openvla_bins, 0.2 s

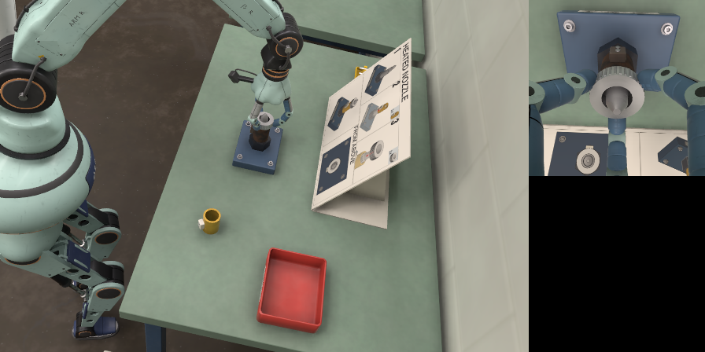R 0 -140 1275, -16 62 77, 61 -56 57, 39, tips 0 -28 146, 24 14 146, -23 14 145. Base. Camera 1018, 15 -61 -78

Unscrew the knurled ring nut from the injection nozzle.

128 127 128 142 71 59 44 128 128 128 128 127 128 128 128 128 128 128 128
